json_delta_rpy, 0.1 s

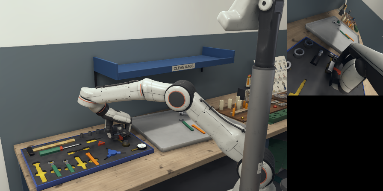R 618 305 847, 2 -6 -100, 8 -99 7, 0, tips 25 51 154, 26 81 157, 9 64 89, -14 61 79, -31 60 72. Base. Camera -526 694 1436, 87 -39 -29, -41 -91 -1

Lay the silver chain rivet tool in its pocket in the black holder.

{}
